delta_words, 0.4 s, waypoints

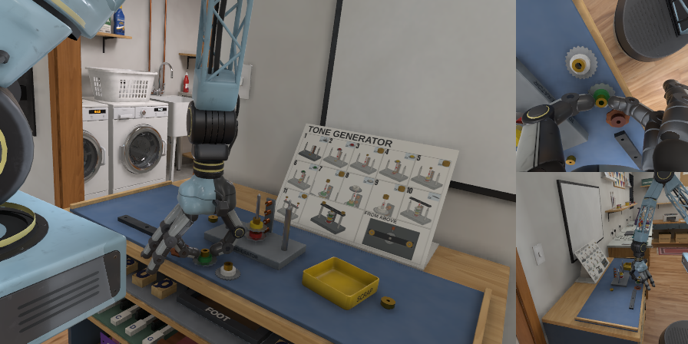R -76 386 728, 1 100 0, -93 1 -37, 20, tips 0 -24 158, 30 109 169, 0 20 160, -30 112 167. Camera 411, 2 26 97, 100 -9 0

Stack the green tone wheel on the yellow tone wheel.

R right 11 up 61 away 10 tipaway 0 close 14t500505498i500489506m500492497r500493505
